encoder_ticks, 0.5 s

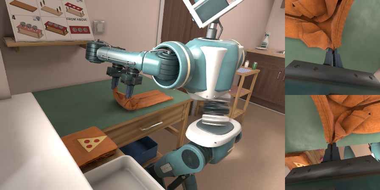R joints 81 -12 -89 84 80 -82 96, 340 189 105, 0 17 -99, -2 -99 -17, 4. L joints 94 34 -103 91 87 -88 -124, 498 185 102, 0 18 -98, 2 98 18, 6. Torso joints 352. Base. Camera -413 746 516, 69 -60 -39, -63 -77 7
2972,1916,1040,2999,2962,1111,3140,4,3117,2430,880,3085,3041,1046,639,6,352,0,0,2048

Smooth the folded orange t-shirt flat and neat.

2917,1851,994,2892,2922,1193,3107,0,3072,2465,842,3076,2977,1085,615,5,352,0,0,2048
